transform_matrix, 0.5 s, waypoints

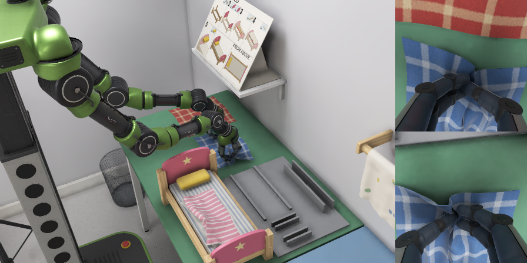R 650 -64 7, -2 0 -100, -100 -1 2, 0, tips 0 -15 142, 12 2 143, -12 -1 144. L 663 93 7, -1 0 -100, 100 1 -1, 0, tips 0 9 141, 12 3 143, -12 4 144. Base. Camera 28 -1399 1292, 27 74 -61, 91 -40 -8
right matrix: 0.014 -1.000 -0.020 0.650 -1.000 -0.014 0.001 -0.064 -0.001 0.020 -1.000 0.007; gripper: 0.000; thumb: 0.000 -0.015 0.142; index: 0.012 0.002 0.143; middle: -0.012 -0.001 0.144
left matrix: -0.010 1.000 -0.013 0.663 1.000 0.010 0.001 0.093 0.001 -0.013 -1.000 0.007; gripper: 0.000; thumb: 0.000 0.009 0.141; index: 0.012 0.003 0.143; middle: -0.012 0.004 0.144
base: 0.000 0.000 0.000

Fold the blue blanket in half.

right matrix: 0.014 -1.000 -0.022 0.649 -1.000 -0.014 0.000 -0.063 0.000 0.022 -1.000 0.015; thumb: 0.000 0.001 0.135; index: 0.012 -0.007 0.138; middle: -0.012 -0.014 0.137
left matrix: -0.009 1.000 -0.021 0.663 1.000 0.009 0.000 0.094 0.000 -0.021 -1.000 0.015; thumb: 0.000 -0.005 0.135; index: 0.012 0.012 0.139; middle: -0.012 0.017 0.137
